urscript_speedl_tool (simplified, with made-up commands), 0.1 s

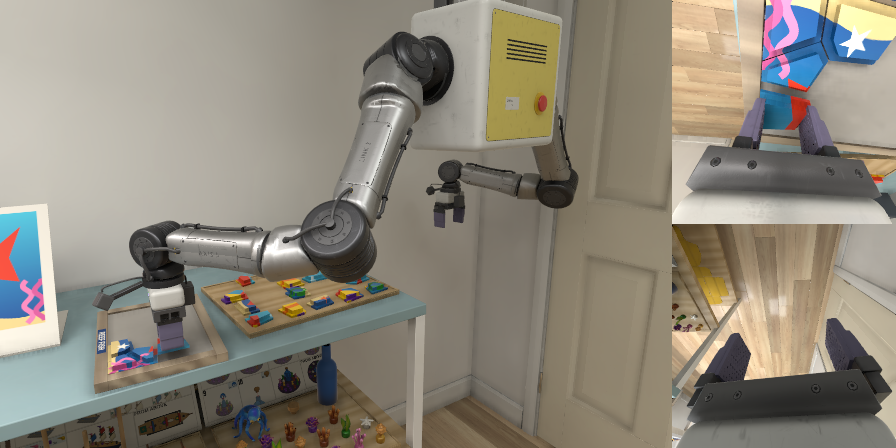R 381 347 1493, 0 100 0, 77 0 64, 94. L -311 377 746, 0 100 0, -44 0 90, 44. Base. Camera 1287, 0 23 97, 100 2 0

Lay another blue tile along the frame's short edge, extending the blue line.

right: speedl(in_tool([0.000, 0.000, 0.000, 0.00, 0.00, 0.00]), a=5)
right: rq_move(0)
left: speedl(in_tool([-0.004, 0.002, 0.016, 0.00, 0.00, 0.00]), a=5)
left: rq_move(148)
set_base([0.000, 0.000, 0.00])
